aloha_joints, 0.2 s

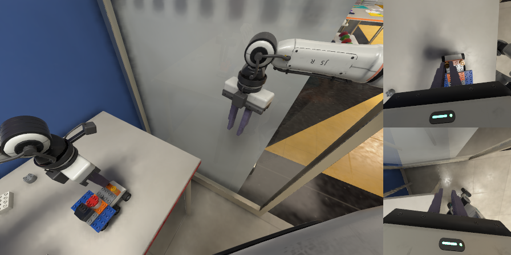R joints 97 54 -96 106 -86 89 -69, 449 -260 178, 0 1 -100, -87 -50 0, 28. L joints 83 55 -94 118 -101 77 -161, 415 206 94, 9 -8 -99, -70 -71 -1, 14. Torso joints 394. Base. Head -15 47. Camera 146 -21 563, 66 -18 -73, -26 -97 0
[1.441, 0.957, -1.647, 2.051, -1.765, 1.337, -2.802, 0.11, 1.697, 0.951, -1.674, 1.845, -1.496, 1.546, -1.201, 0.22, 0.394, 0.000, 0.000, 0.000, -0.262, 0.821]

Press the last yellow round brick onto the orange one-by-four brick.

[1.433, 0.954, -1.654, 2.045, -1.769, 1.334, -2.805, 0.00, 1.697, 0.948, -1.673, 1.842, -1.495, 1.548, -1.201, 0.22, 0.393, 0.000, 0.000, 0.000, -0.260, 0.821]
